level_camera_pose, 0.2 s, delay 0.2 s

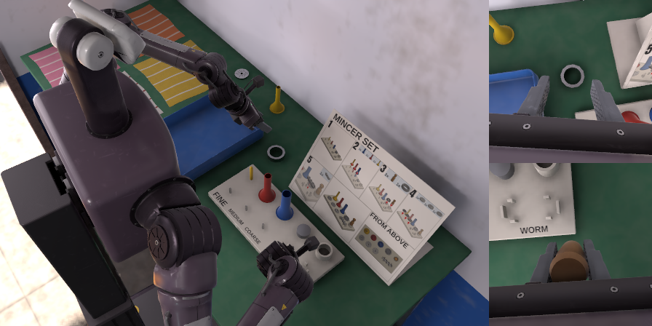R 111 1134 484, 26 94 21, 62 0 -79, 32. L 43 1086 966, 52 82 24, 41 0 -91, 52. Base. Camera 1267, -1 80 60, 100 1 0
R528784371526594521562500421032 L511772492552582524541500409052 B500500500

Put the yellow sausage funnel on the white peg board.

R528783371526594521562500421026 L510771513551582525544500410049
